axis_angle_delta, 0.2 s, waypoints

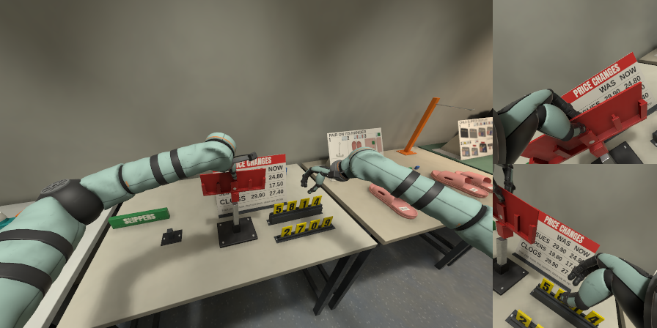R 571 -218 252, -2 35 -94, 97 25 7, 22, tips 13 22 104, 20 57 105, 5 56 105. L 581 42 299, 18 -24 -95, -94 -31 -10, 0, tips 12 -31 104, 19 -41 105, 5 -43 105. Base. Camera 113 -1 628, 86 0 -52, 0 -100 0

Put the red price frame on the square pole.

right position: 0.0 0.0 0.0; thumb: 0.0 0.0 0.0; index: 0.0 0.0 0.0; middle: 0.0 0.0 0.0
left position: 0.1 0.1 -0.4; rotation: -0.16 0.70 0.69 5.8; thumb: 0.4 -1.7 -0.7; index: -0.1 0.3 -0.2; middle: -0.1 0.5 -0.3
base: 0.0 0.0 0.0
